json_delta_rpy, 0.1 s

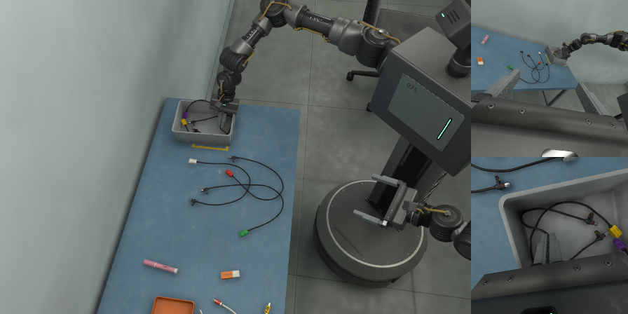R 494 -577 51, 36 12 -93, 70 -69 18, 3. L 421 75 321, 29 -91 -30, -91 -36 22, 110. Camera 1011 307 1342, -30 -46 -83, -80 59 -4

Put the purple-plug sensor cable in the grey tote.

{"right": {"position": {"x": 2.3, "y": 3.7, "z": -1.6}, "rotation": {"roll": 0.8, "pitch": 1.3, "yaw": 1.8}, "grip": 0.00}}
